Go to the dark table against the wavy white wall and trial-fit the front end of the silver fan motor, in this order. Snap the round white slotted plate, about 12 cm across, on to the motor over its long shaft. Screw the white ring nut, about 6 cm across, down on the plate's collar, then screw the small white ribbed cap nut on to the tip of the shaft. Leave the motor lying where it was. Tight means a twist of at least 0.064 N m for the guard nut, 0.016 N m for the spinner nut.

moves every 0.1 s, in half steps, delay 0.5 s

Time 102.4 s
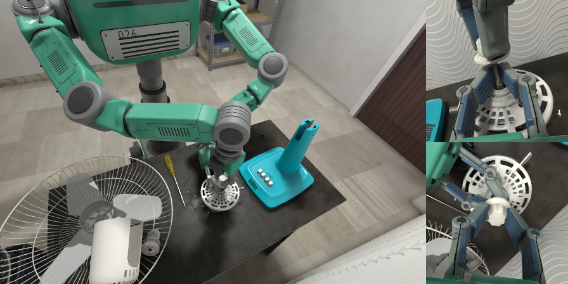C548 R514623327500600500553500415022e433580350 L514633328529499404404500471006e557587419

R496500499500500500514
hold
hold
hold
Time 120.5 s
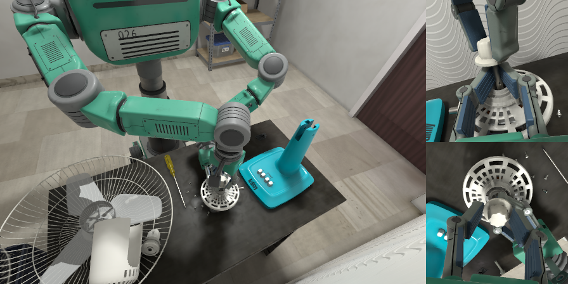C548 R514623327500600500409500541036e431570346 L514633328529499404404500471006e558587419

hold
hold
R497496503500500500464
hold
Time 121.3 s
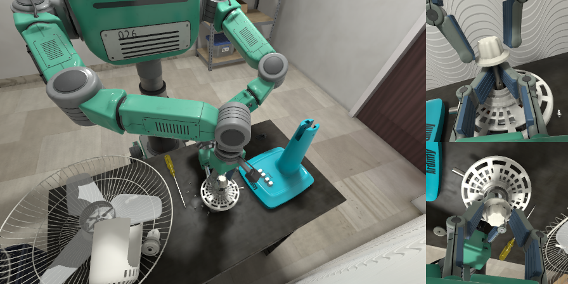C548 R514623327499600500416499446036e431569345 L514633328529499404404500471006e558587419

R496496501500508500500
R496496501500544500500
R496496501500584500500
R498496501500606500500
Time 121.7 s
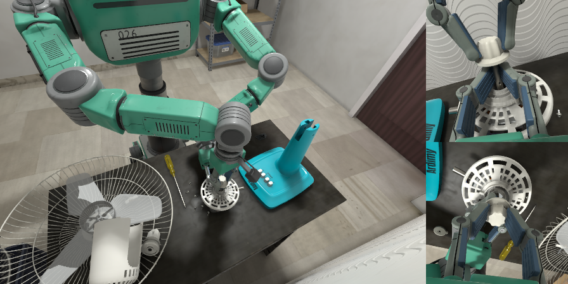C548 R514623327499600500416500446022e431569345 L514633328529499404404500471006e558587419

R498496501500608500500e507512508
R498496501498608501500
R498496501498610501500
R498496501499610498500
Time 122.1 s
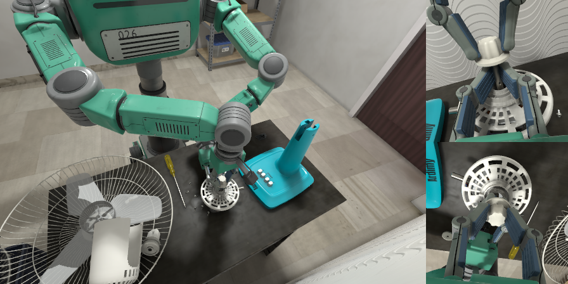C548 R514623327499600500403499474022e431569346 L514633328529499404404500471006e558587419

R498496501499610498500
R498496501498610501500
R500496500498610501500
R500496500500610500500e508512510
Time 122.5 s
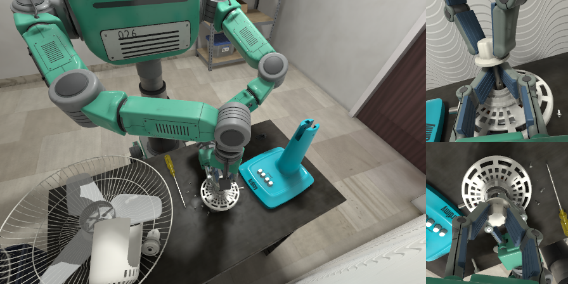C548 R514623327499600500414499551022e432571346 L514633328529500404404500471006e558587419

R500496500499610498500
R500498500497608499500
R500498500498610501500
R499498498498610501500
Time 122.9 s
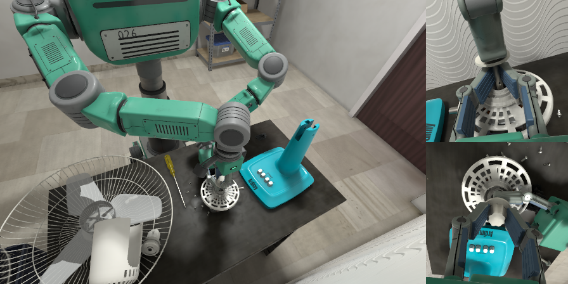C548 R514623327499600500476499597022e431572346 L514633328529500404404500471006e558587419

R499498498497608499500
R497498499497608499500e506514506
R497498499498610501500
R497498497500610500500
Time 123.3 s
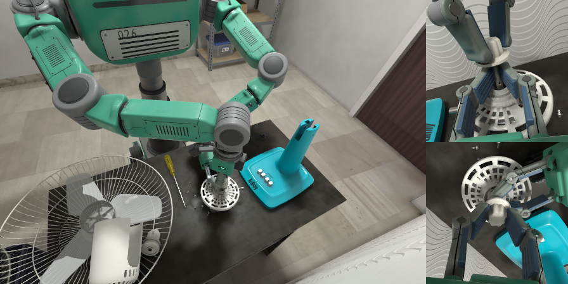C548 R514623327499600501553500585022e432574347 L514633328529500404404500471006e558587419

R497498497500610500500
R497498497498610501500
R497498497498610501500
R497498497498610501500e510512511
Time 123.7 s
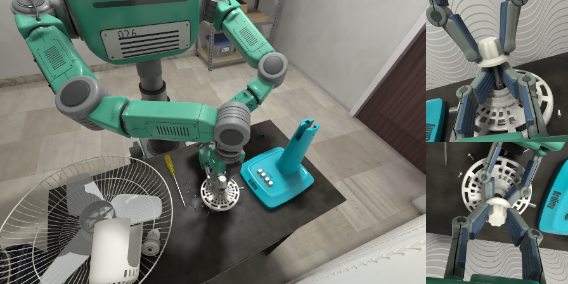C548 R514623328500600500597500523022e432576348 L514633328529500404404500471006e558587419

R497496497500610500500
R495496498500610500500
R495496498501602502500
R496496499501566502500
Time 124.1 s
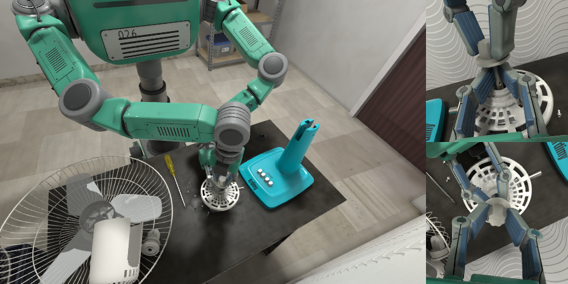C548 R514623328500600500584500446022e432578348 L514633328529500404404500471006e558587419

hold
R496496499500504500500
hold
hold
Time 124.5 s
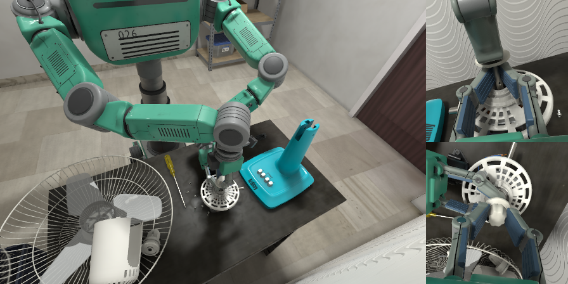C548 R514624327500600500522500402022e433581350 L514633328529499404404500471006e557587419

R496496499500500500514
hold
hold
hold
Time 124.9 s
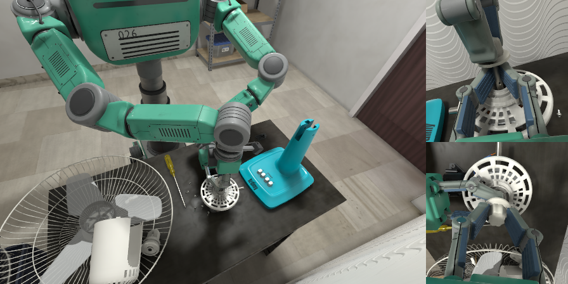C548 R514624327500600500510500401022e433581350 L514633328529499404404500471006e557587419

hold
R496498501500498500500
R496498501500492500500
R499496503500456500500
R499496503499416498500
R496496501499396498500
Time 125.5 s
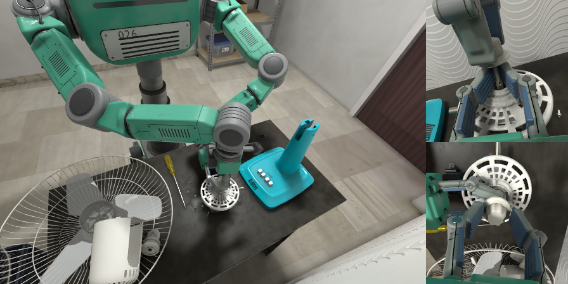C548 R514623327500600500510500401036e433581350 L514633328529499404404500471006e558587419

R496496501500392500500
R496496501500392500500e504490501
R499496503500390500500
R496496501500392500500
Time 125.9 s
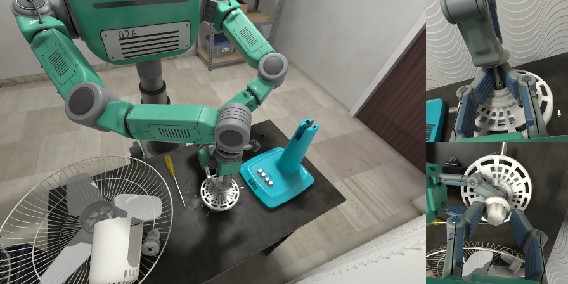C548 R515624327500600500540500408036e433580349 L514633328529499404404500471006e558587419

R497496503502392499500
R497496503501392497500
R498496501499392498500
R496496501500390500500
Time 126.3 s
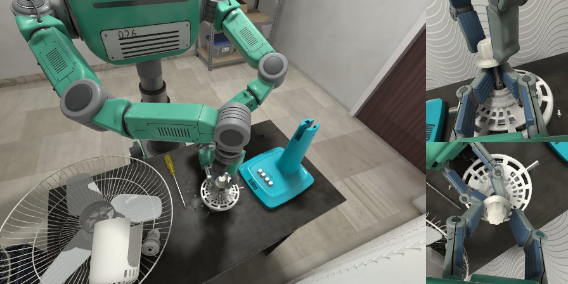C548 R514624327499600500593501464036e433578348 L514633328529499404404500471006e557587419

R496496501500392500500e505496502
R499496503500392500500
R499498503500392500500
R499496503500392500500
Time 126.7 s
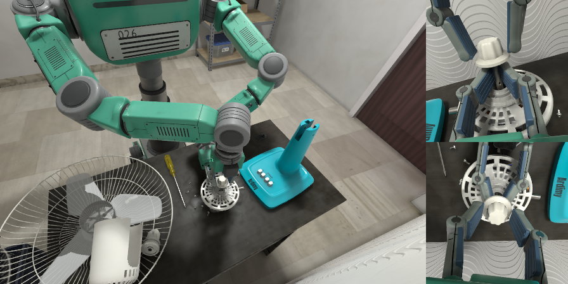C548 R514624327500600500591500540036e432575347 L514633328529499404404500471006e557587419

R496496501502392499500
R496496501502392499500
R496496501499392498500
R496496501499392498500
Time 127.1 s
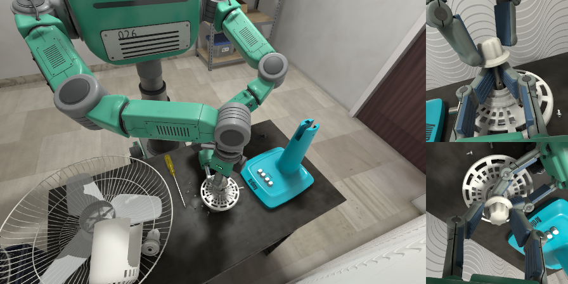C548 R514624327499600500535500594036e432573347 L514633328529499404404500471006e558587419

R496496501500392500500e506500504
R499496503500392500500
R499498504500392500500
R497496503500392500500
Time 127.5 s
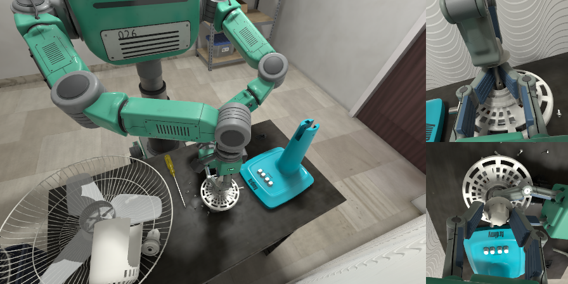C548 R514624327500600500459500591036e431571346 L514633328529499404404500471006e558587419

R496496501500392500500
R496496501500392500500
R497496503500392500500
R499496503500392500500
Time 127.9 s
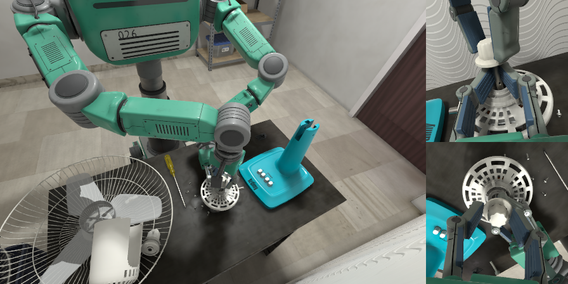C548 R514624327500600500407500535036e431571346 L514633328529499404404500471006e558587419

R498496501502398499500e506502506
R497496503502434499500
R497498503500476500500
hold
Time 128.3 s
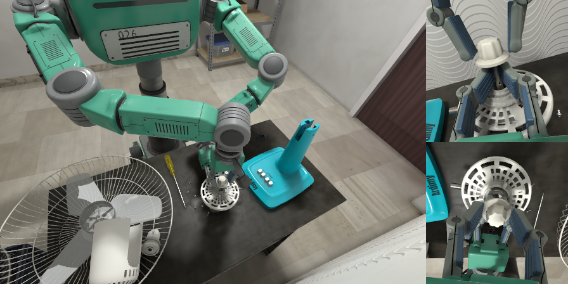C548 R514624327500600500409500459036e431569345 L514633328529499404404500471006e558587419

R498496501500500500464
hold
hold
R497496503
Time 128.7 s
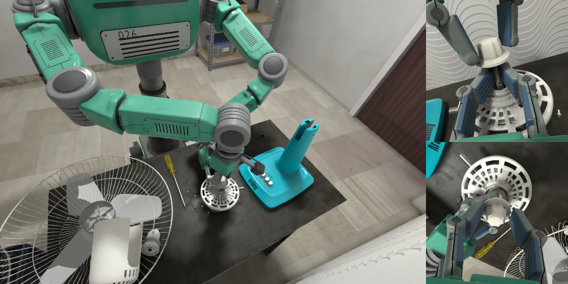C548 R514624327500600500439500421036e431569345 L514633328529499404404500471006e558587419

hold
hold
R496496501500508500500
R496496501498544501500
